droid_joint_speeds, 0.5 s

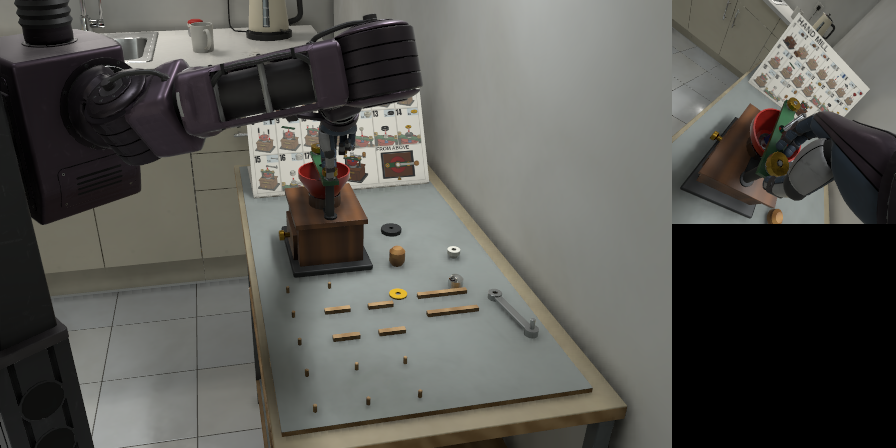R joints 121 58 -131 125 82 -35 22, 438 -137 208, -1 -1 -100, 68 73 -1, 33, tips 13 17 105, 20 63 105, 5 62 105, -8 33 53, -18 34 47. Torso joints 688. Base. Camera -318 -889 656, 63 62 -46, 70 -72 0

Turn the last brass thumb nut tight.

[-0.74, -0.14, 0.90, -0.72, 1.30, -1.00, -2.60, 0.72, -0.001, 0.012, 0.000, 0.000, -0.012, 0.000, 0.000, -0.010, 0.000, 0.001, 0.000, 0.002, 0.001, -0.002, 0.007, 0.000, 0.000, 0.000, 0.000]
